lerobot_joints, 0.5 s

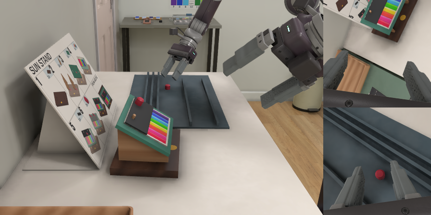R joints 43 21 72 62 -99 -43 -144, 464 -356 62, 62 35 -71, 49 -87 0, 45. L joints 35 13 59 50 -123 -62 -168, 547 328 253, 54 -53 -66, -77 2 -64, 94. Torso joints 719. Base. Camera 861 832 443, -27 -88 -38, -96 29 1
{"right_j1.pos": 42.6, "right_j2.pos": 20.7, "right_j3.pos": 71.5, "right_j4.pos": 62.3, "right_j5.pos": -98.9, "right_j6.pos": -43.0, "right_j7.pos": -143.6, "right_grip.pos": 48, "left_j1.pos": 35.0, "left_j2.pos": 13.2, "left_j3.pos": 58.5, "left_j4.pos": 49.9, "left_j5.pos": -123.4, "left_j6.pos": -62.4, "left_j7.pos": -167.8, "left_grip.pos": 100, "t1.pos": 718.6, "forward.pos": 0.0, "left.pos": 0.0, "turn_left.pos": 0.0}

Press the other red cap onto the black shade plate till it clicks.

{"right_j1.pos": 41.2, "right_j2.pos": 27.4, "right_j3.pos": 72.3, "right_j4.pos": 56.8, "right_j5.pos": -95.5, "right_j6.pos": -41.9, "right_j7.pos": -146.5, "right_grip.pos": 30, "left_j1.pos": 35.1, "left_j2.pos": 13.1, "left_j3.pos": 58.6, "left_j4.pos": 49.9, "left_j5.pos": -123.4, "left_j6.pos": -62.4, "left_j7.pos": -167.8, "left_grip.pos": 100, "t1.pos": 718.7, "forward.pos": 0.0, "left.pos": -0.2, "turn_left.pos": 0.0}
